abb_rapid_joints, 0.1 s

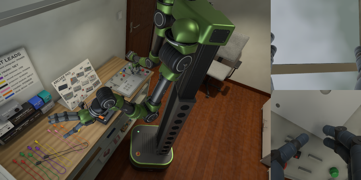R joints 53 1 74 -33 -95 -59, 238 -519 63, 3 1 -100, 99 16 3, 23, tips 0 -20 146, 12 20 147, -12 19 147. L joints 29 9 132 0 -98 0, 565 487 565, 87 48 -13, -11 -6 -99, 126, tips 0 75 145, 12 -74 147, -12 -74 147. Torso joints 825. Base. Camera 277 833 1184, -3 -70 -72, -100 -3 7
T_ROB_R: MoveAbsJ [52.8,0.8,74.4,-33.1,-94.9,-59.3], vmax, fine, tool0;
T_ROB_R: g_MoveTo 22.6;
T_ROB_R: Set_thumb [0.0,-20.3,145.9];
T_ROB_R: Set_index [11.5,19.6,146.9];
T_ROB_R: Set_middle [-11.5,19.3,146.8];
T_ROB_L: MoveAbsJ [28.9,8.6,132.3,0.2,-98.0,-0.3], vmax, fine, tool0;
T_ROB_L: g_MoveTo 126.1;
T_ROB_L: Set_thumb [0.0,75.2,145.4];
T_ROB_L: Set_index [11.5,-74.1,146.5];
T_ROB_L: Set_middle [-11.5,-74.1,146.5];
Set_torso [824.8];
Set_base [0.0,0.0,0.0];

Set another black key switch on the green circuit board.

T_ROB_R: MoveAbsJ [62.2,10.1,62.6,-32.1,-96.7,-52.9], vmax, fine, tool0;
T_ROB_R: g_MoveTo 22.5;
T_ROB_R: Set_thumb [0.0,-19.7,146.1];
T_ROB_R: Set_index [11.5,19.7,146.9];
T_ROB_R: Set_middle [-11.5,19.1,146.7];
T_ROB_L: MoveAbsJ [28.9,8.5,132.3,0.1,-98.0,-0.2], vmax, fine, tool0;
Set_base [0.0,0.1,0.0];
